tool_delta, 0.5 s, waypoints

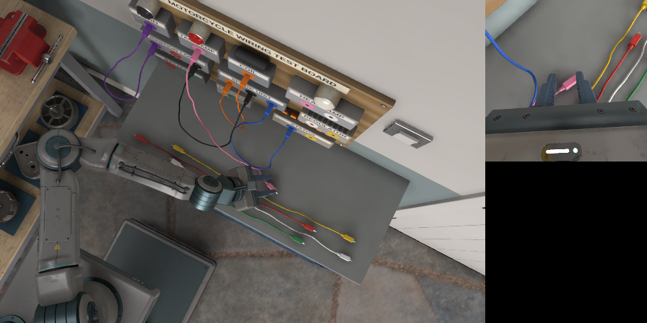R 77 1298 139, 74 66 16, 22 0 -98, 30. Base. Camera 1335, 0 99 16, 100 0 0

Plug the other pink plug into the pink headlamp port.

R498502504479500519500 B500500500
